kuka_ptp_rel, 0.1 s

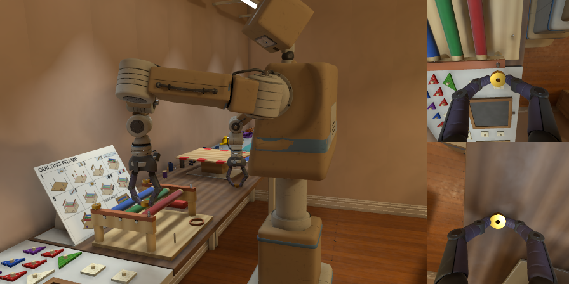R joints 79 55 -123 67 -48 9 98, 365 -517 17, 0 0 -100, 98 18 0, 22, tips 0 -20 145, 0 19 146. L joints 102 28 -112 98 -73 8 159, 403 235 183, 0 0 -100, -100 -1 0, 22, tips 0 20 145, 0 -18 146. Torso joints 587. Base. Camera -188 1088 548, 38 -91 -18, -92 -38 -3

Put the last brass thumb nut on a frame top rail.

R: PTP_REL {A1 1.93, A2 1.08, A3 0.39, A4 2.55, A5 -1.89, A6 -0.99, A7 0.55}
R: GRIP(6.8)
L: PTP_REL {A1 -0.68, A2 0.17, A3 -0.23, A4 -0.05, A5 0.44, A6 -0.66, A7 -0.20}
L: GRIP(7.2)
